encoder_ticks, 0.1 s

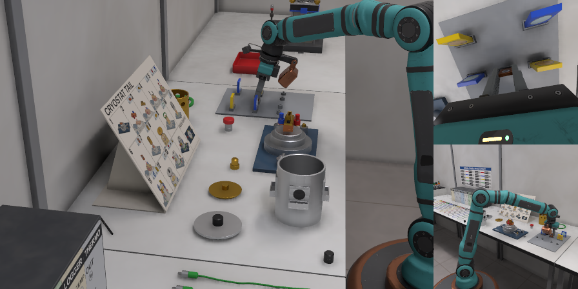R joints 60 11 98 10 60 136, 454 -618 34, 22 -8 -97, -35 -94 0, 27. Camera 953 1374 827, -16 -89 -44, -99 17 1
2733,2169,3167,2164,2736,3595,27

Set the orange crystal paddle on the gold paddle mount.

2731,2148,3157,2161,2766,3604,0
